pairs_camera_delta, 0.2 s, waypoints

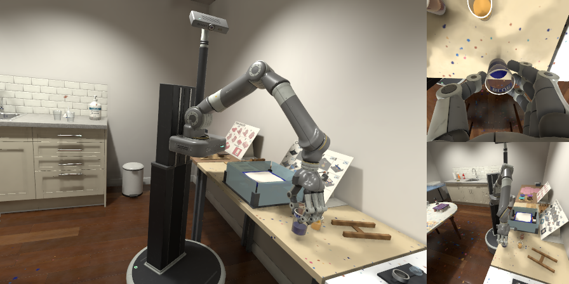R 332 270 899, -9 98 18, 39 20 -90, 50, tips 0 -34 175, 30 27 177, 0 39 179, -30 28 176. Base. Camera 516, 10 -97 -20

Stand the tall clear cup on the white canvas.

position x=+4 y=-42 z=-8 rotation rx=+0.1 ry=+0.0 rz=+0.1 grip=-15 thumb thumb_x=+0 thumb_y=+8 thumb_z=-2 index index_x=+0 index_y=+0 index_z=+0 middle middle_x=+0 middle_y=-13 middle_z=-2 ring ring_x=+0 ring_y=+0 ring_z=+0 | base forward=+0 left=+0 turn_left=+0.0
